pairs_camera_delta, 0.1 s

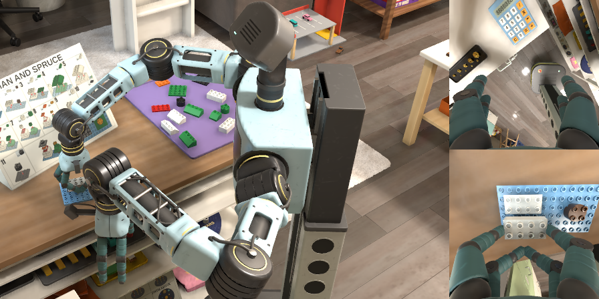R -416 104 1715, -4 77 63, 94 -19 29, 56, tips 18 -34 130, 19 38 131, -19 5 125, -19 -4 125. L -220 209 1231, -3 77 63, 0 -63 78, 112, tips 19 66 131, 19 -66 131, -19 -66 131, -19 66 131. Base. Camera 1231, 3 -78 -63

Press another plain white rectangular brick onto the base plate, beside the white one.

R: position x=-2 y=+10 z=+7 rotation rx=+1.4 ry=+0.0 rz=-0.8 grip=-15 thumb thumb_x=+0 thumb_y=+32 thumb_z=-10 index index_x=+0 index_y=-51 index_z=-22 middle middle_x=+0 middle_y=-24 middle_z=-17 ring ring_x=+0 ring_y=+23 ring_z=-17 | L: position x=+0 y=+0 z=+0 rotation rx=-0.1 ry=+0.0 rz=+0.0 | base forward=+0 left=+0 turn_left=+0.0
